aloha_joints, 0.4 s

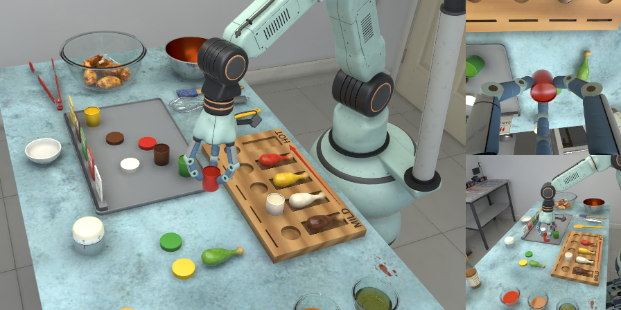R joints -17 9 99 1 56 -43, 448 153 126, 9 10 -99, 51 85 13, 34, tips 0 -25 146, 22 12 146, -22 12 146. Torso joints 216. Base. Camera 822 978 871, -36 -71 -61, -91 41 7
[-0.297, 0.158, 1.724, 0.023, 0.980, -0.757, 0.24, 0.000, -0.025, 0.146, 0.022, 0.012, 0.146, -0.022, 0.012, 0.146, 0.216, 0.000, 0.000, 0.000]

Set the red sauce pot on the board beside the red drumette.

[-0.208, -0.054, 2.020, 0.043, 0.913, -0.855, 0.14, 0.000, -0.016, 0.142, 0.009, 0.006, 0.141, -0.010, 0.005, 0.141, 0.216, 0.000, 0.000, 0.000]
